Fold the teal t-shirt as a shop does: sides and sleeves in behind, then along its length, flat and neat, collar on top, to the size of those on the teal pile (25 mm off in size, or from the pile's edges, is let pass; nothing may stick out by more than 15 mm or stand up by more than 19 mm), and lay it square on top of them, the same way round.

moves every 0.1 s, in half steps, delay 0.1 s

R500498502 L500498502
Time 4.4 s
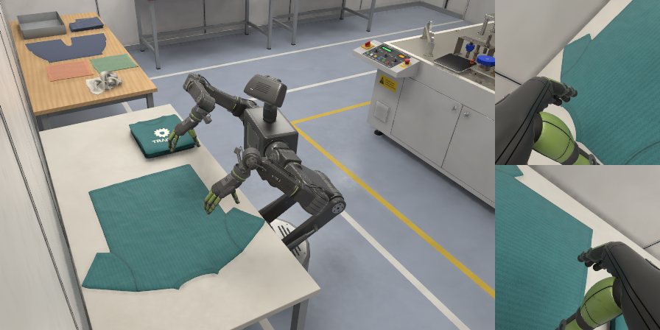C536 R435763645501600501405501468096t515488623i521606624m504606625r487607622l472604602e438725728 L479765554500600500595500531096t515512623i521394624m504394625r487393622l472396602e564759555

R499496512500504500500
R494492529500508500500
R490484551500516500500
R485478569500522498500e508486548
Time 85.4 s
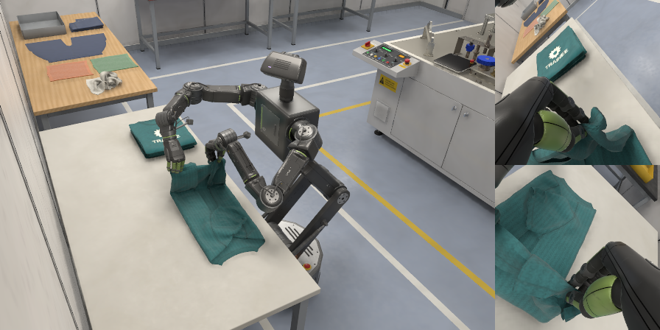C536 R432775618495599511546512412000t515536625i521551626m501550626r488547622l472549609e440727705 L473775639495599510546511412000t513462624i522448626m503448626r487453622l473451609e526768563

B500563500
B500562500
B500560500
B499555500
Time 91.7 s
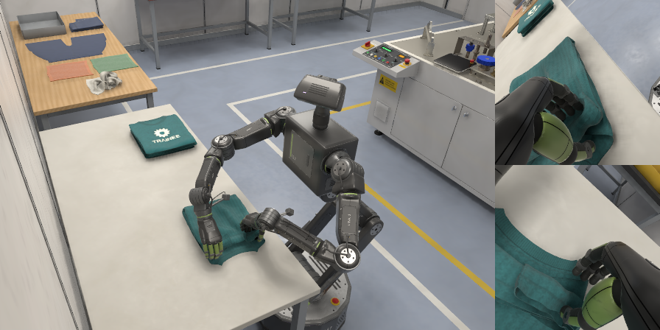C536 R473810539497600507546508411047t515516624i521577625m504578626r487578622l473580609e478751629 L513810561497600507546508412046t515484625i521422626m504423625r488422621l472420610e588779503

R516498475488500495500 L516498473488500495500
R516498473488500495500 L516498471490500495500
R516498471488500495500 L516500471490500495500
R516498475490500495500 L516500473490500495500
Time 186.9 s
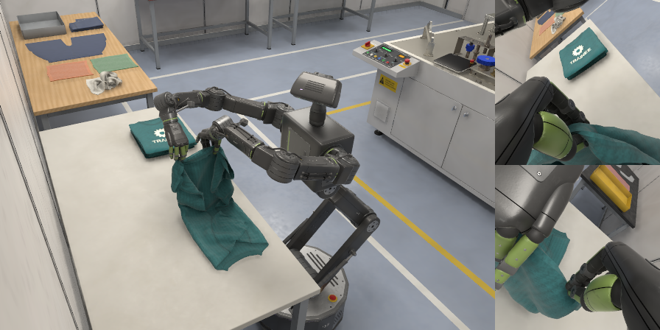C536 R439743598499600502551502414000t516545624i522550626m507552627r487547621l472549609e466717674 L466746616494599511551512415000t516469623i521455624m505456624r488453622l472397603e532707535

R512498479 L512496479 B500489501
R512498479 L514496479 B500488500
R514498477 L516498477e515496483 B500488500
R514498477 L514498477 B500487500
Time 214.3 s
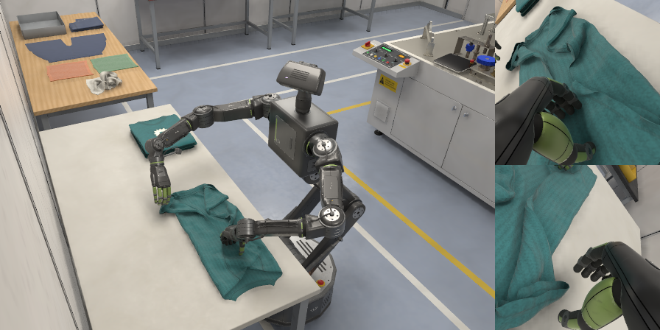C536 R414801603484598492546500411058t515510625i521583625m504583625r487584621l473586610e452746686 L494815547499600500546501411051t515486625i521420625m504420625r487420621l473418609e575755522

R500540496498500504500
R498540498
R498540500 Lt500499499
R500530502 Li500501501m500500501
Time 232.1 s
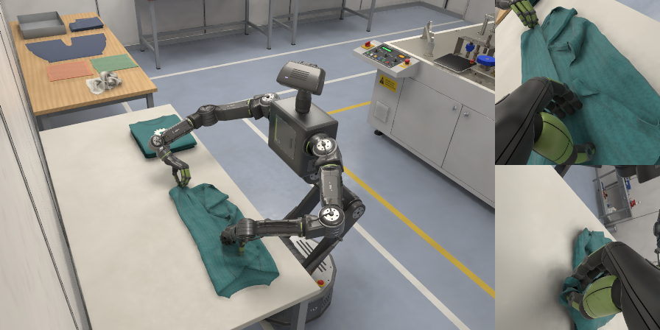C536 R428813644507589456599488490011t515535624i521562626m504560625r487559622l472562610e456758710 L493815547499600500546501411050t515486624i521421625m504422625r487420621l473418609e575755522

R500496502t500497500i500500499m500502500r500503500 Lm499498501
R500498504t501500500
R497498510502502500500 Lm499498500
R493498517504504498500
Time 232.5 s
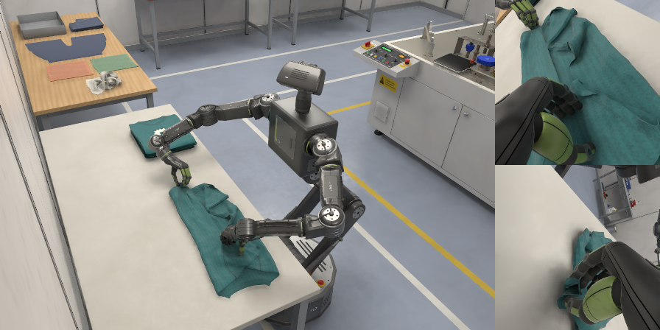C536 R428813645507589456599488490019t515530624i521564625m504564625r487564622l473566609e456757710 L493815547499600501546501411050t515486624i521421626m504422626r487420621l473418609e575755522

R492498521504504498500t500501500i500501500r500497500l500496500 Lm500498500
R490500523504506498500t500506499i500499500m500499500r500496500l500495500
R488500523506508496500t501510497i500496499m500498499 Li500501499
R490498523506508496500t500499500i500499500m500500501r500503500l500503500
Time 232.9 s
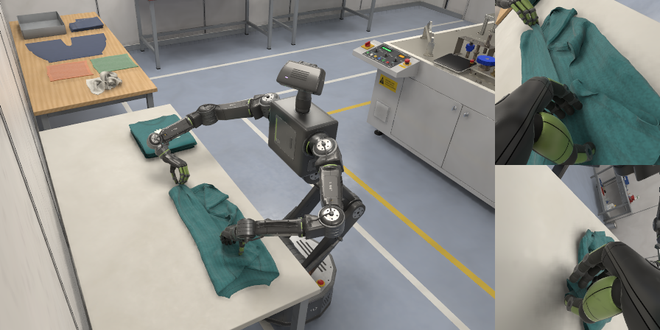C536 R425813650507591459598486486015t515533624i521563625m504563625r487561622l472562609e456757711 L493815547499600501546501411050t515486624i521421626m504421625r487420621l473418609e575755522

R492496523506508496500i500501501
R492494525508508495500i500502501m500501501 Lm500497501
R492490523510512497500
R492486523512514497500
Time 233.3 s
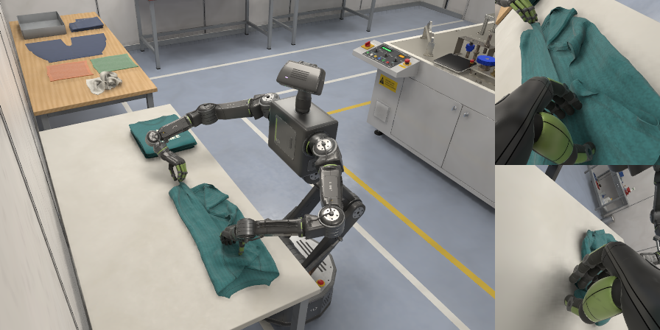C536 R423813655508593463596483478017t515531624i521563625m504564626r487564622l472566609e455756712 L493815547499600500546501411050t515486624i521421625m504421625r487420621l473418609e575755522

R494482521512516495500
R497482516510518495500
R501480510510518495500 Li501501501
R504476506512520495500
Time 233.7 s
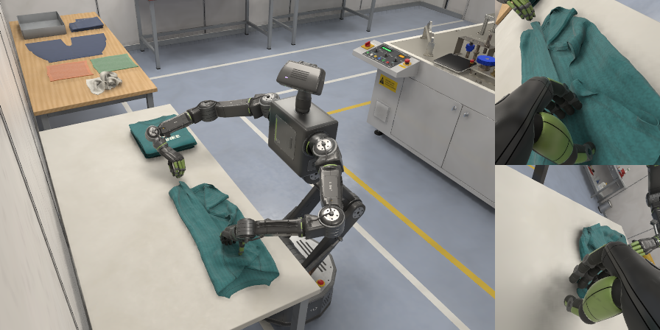C536 R421810659506595470592483465018t515531624i521563625m504564626r487564622l472566609e456754715 L493815547499600500546501411050t515486624i521421625m504421625r487420621l473418609e575755522

R508474501514522495500 Lt501503501
R512470501514524495500 Lm500497501
R514466503512526495500
R512464503512528495500
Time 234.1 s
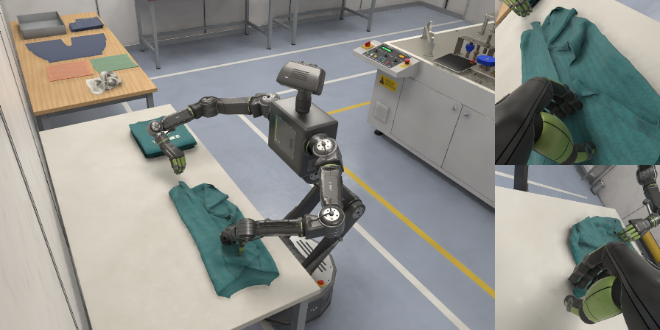C536 R423804660506598479584484448018t515531624i521563625m504564626r487564622l472566609e457751721 L493815547499600501546501411050t515486625i521421626m504421625r487420621l473418609e575755522

R512464503512528495500 Li500500499
R514464503512528495500
R516466505512528497500
R516466505510528499500 Li499500500
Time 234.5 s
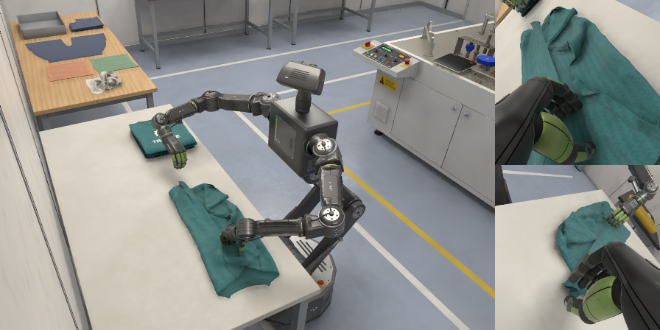C536 R425797661505599487570487430018t515531624i521563625m504564626r487564622l472566609e459748729 L493815547499600500546501411050t515485625i521421625m504420626r487420621l473418609e575755522

R514470505508524499500 Lt501504499
R512474505508522499500 Lm500498500
R514478501506520500500
R516482499504516502500
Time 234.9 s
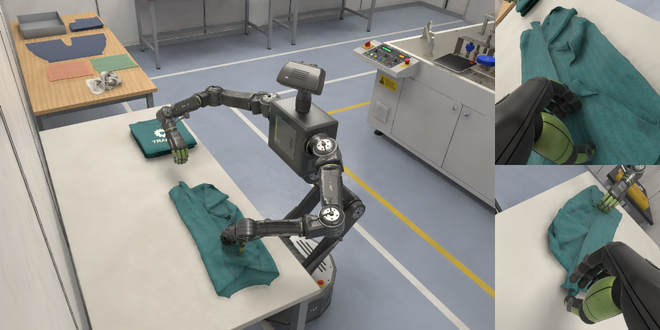C536 R428791663504600493556492417018t515531624i521563625m504564626r487564622l472566609e462744735 L493815547499600500546501411051t515486624i521420625m504420625r487420621l473418609e575755522

R516486497504514502500
R518488495504512500500 Lt501503501
R516490493502508500500 Li500501501
hold
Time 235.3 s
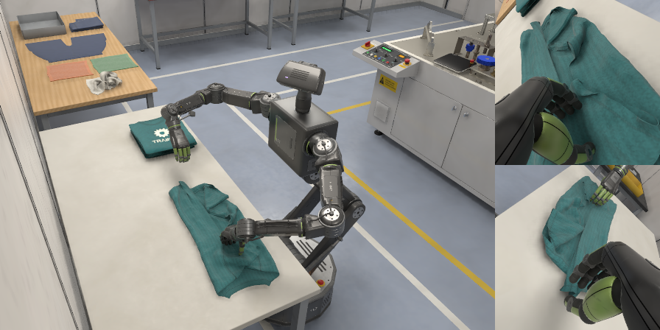C536 R431788662503600496547495412018t515531624i521563625m504564626r487564622l472566609e464742739 L493815547499600500546501411051t515486624i521420625m504420625r487420621l473418609e575755522

hold
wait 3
R502498498 Lt501503500i500500499
hold
hold
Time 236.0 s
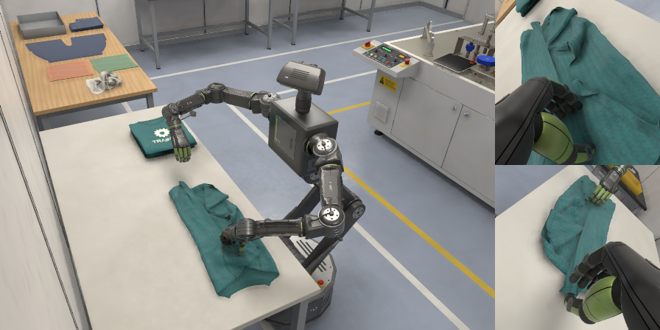C536 R432788662502600496547495412018t515531624i521563625m504564626r487564622l472566609e465742740 L493815547499600500546501411050t515486624i521421626m504420625r487420621l473418609e575755522

hold
R507500491504500502500
R515506481506500504500
R520512470508502505500
